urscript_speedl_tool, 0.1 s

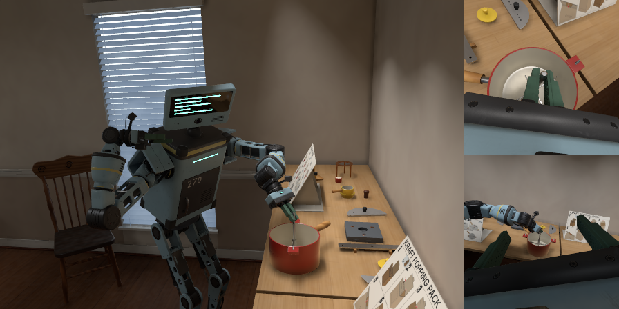R -275 313 1400, 99 7 -7, -4 -35 -94, 110. L 208 643 1335, 47 67 -58, -78 0 -63, 9. Base. Camera 838, -1 27 96, 100 5 0

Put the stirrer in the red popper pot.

speedl(in_tool([0.000, 0.000, 0.000, 0.00, 0.00, 0.00]), a=5) # right
rq_move(0) # right
speedl(in_tool([-0.031, 0.001, 0.026, 0.00, 0.00, 0.00]), a=5) # left
rq_move(254) # left
set_base([0.000, 0.000, 0.00])
